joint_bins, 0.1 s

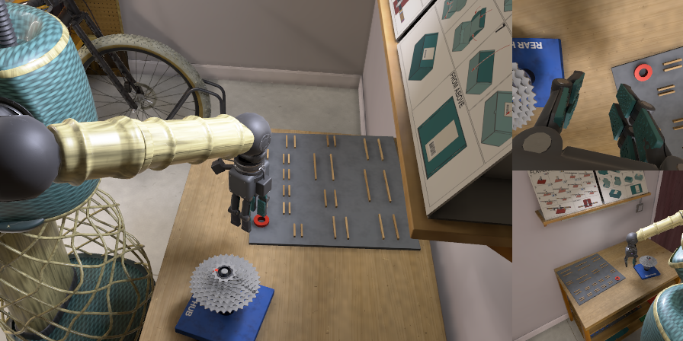R joints 137 38 42 119 116 63 86, 634 -173 150, 0 -1 -100, 45 89 -1, 47. Torso joints 611. Camera 766 -996 1044, -10 73 -67, 99 15 1

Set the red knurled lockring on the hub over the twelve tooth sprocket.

120 123 132 126 125 125 114 108 128
